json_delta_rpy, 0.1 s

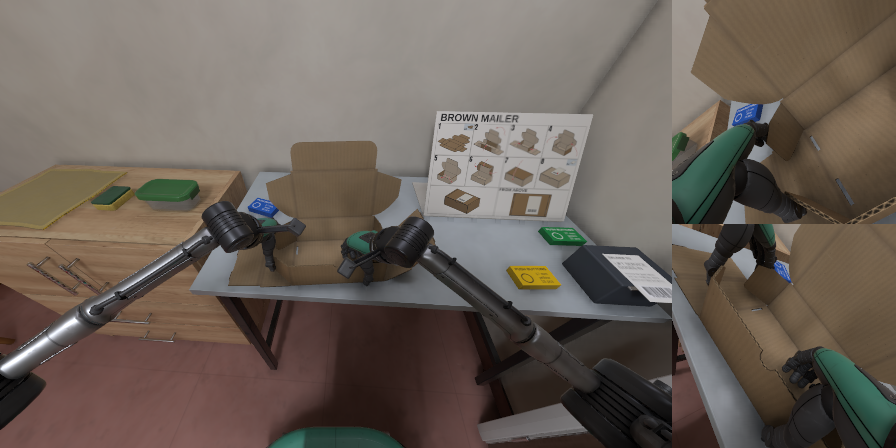R 476 -53 15, 2 0 -100, 88 47 1, 70, tips 15 6 124, 21 96 125, 3 86 124, -13 86 121, -27 83 111. L 509 153 31, 0 -2 -100, -100 -5 0, 85, tips 16 -8 126, 20 -103 121, 4 -114 117, -12 -118 115, -28 -115 94. Base. Head 0 34. Camera 153 0 468, 73 0 -69, 0 -100 0

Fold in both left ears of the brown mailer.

{"right": {"grip": 0.57, "index": {"index_x": -0.2, "index_y": 0.9, "index_z": -0.3}}, "left": {"position": {"x": 1.0, "y": -1.3, "z": 0.5}, "grip": 0.71, "thumb": {"thumb_x": -0.2, "thumb_y": -4.1, "thumb_z": -0.2}, "index": {"index_x": -0.4, "index_y": 6.2, "index_z": 2.1}, "middle": {"middle_x": 0.0, "middle_y": 6.4, "middle_z": 2.8}, "ring": {"ring_x": 0.0, "ring_y": 2.7, "ring_z": 1.3}, "little": {"little_x": 0.0, "little_y": 2.5, "little_z": 1.8}}}
